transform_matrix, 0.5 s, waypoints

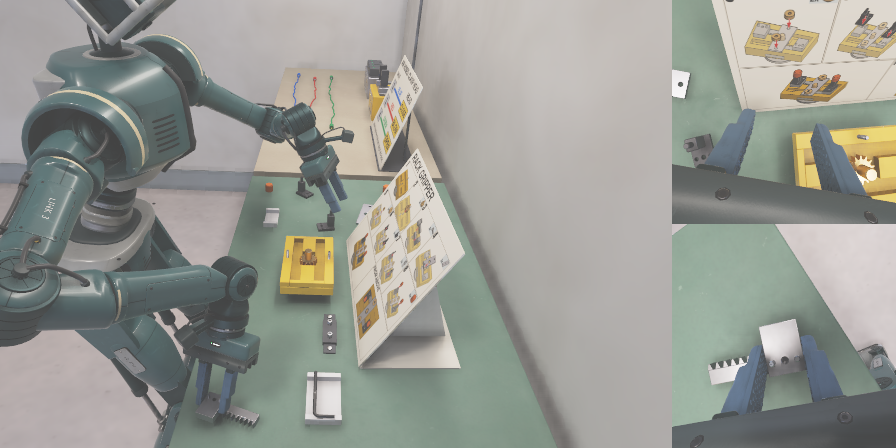R 268 -426 29, -15 -38 -91, -94 34 1, 32. L 472 45 148, 46 -13 -88, -27 -96 0, 52. Base. Camera 435 -957 705, 3 85 -53, 100 -1 5
right matrix: -0.311 -0.939 -0.148 0.268 -0.859 0.344 -0.378 -0.426 0.406 0.009 -0.914 0.029; gripper: 0.032
left matrix: 0.846 -0.268 0.461 0.472 -0.233 -0.964 -0.131 0.045 0.479 0.004 -0.878 0.148; gripper: 0.052
base: 0.000 0.000 0.000

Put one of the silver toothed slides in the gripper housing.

right matrix: -0.312 -0.939 -0.147 0.268 -0.859 0.345 -0.378 -0.426 0.406 0.008 -0.914 0.029; gripper: 0.000
left matrix: 0.853 0.253 0.456 0.593 0.206 -0.967 0.151 0.188 0.479 -0.035 -0.877 0.124
